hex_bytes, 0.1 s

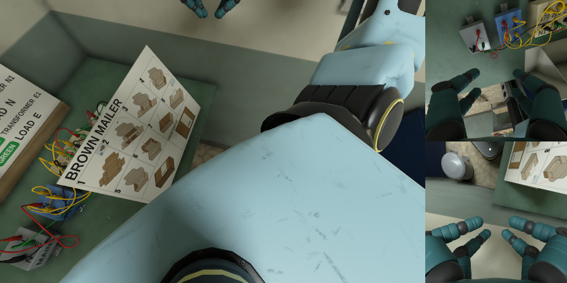R -5 266 468, 0 100 0, -100 0 4, 33, tips 19 -24 109, 19 24 109, -19 17 131, -19 -17 131. L -537 325 -66, 37 93 -6, 51 -15 85, 51, tips 18 34 131, 19 -34 131, -19 -34 131, -19 35 131. Base. Head -40 68. Camera 596, 0 93 38, 100 0 0

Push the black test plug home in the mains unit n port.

800800800800800800B5780080080080080080080080080080080080087375E9178087C97618AA800800800800800800800800800800800800800800800800800
